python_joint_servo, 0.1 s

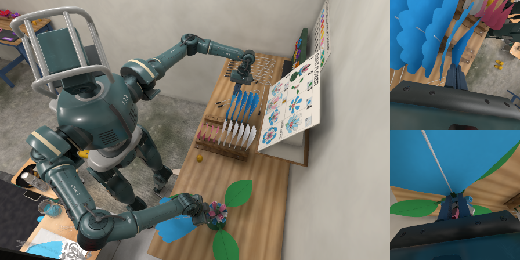R joints 90 17 -121 83 -96 40 -154, 531 -22 902, 25 26 -93, -72 70 0, 16. L joints 84 90 -92 72 -73 92 -81, 331 593 1017, -8 -28 -96, -87 -45 20, 1. Torso joints 484. Base. Camera 665 -245 1877, -35 47 -81, 83 56 -3
right.servo_j([1.568, 0.292, -2.111, 1.446, -1.682, 0.690, -2.683])
right.gripper.move(0.016)
left.servo_j([1.464, 1.564, -1.607, 1.248, -1.282, 1.602, -1.409])
left.gripper.move(0.001)
torso.move(0.484)
base.move(0.000, 0.000, 0.000)

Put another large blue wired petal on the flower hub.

right.servo_j([1.580, 0.300, -2.107, 1.459, -1.681, 0.696, -2.680])
left.servo_j([1.470, 1.571, -1.598, 1.258, -1.286, 1.615, -1.402])
left.gripper.move(0.000)
